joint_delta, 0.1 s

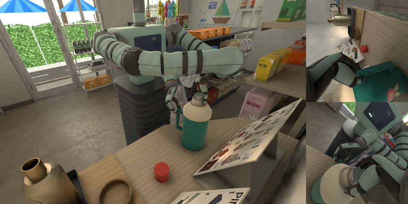R joints 83 25 -65 56 -113 134 23, 465 -51 261, 0 0 -100, -93 37 0, 58, tips 12 4 104, 18 74 105, 2 75 105. L joints 68 23 -88 118 34 -89 54, 378 -72 159, 69 15 -70, -22 98 0, 12, tips 13 -24 105, 18 -49 105, 4 -49 105. Torso joints 392. Base. Camera 746 -506 559, -68 52 -53, 63 78 -4

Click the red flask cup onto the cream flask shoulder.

R505522535526509499573523t501487500i499513499m501514500 L500500500499499501500488t505461479i498530482m500511495 B500500500
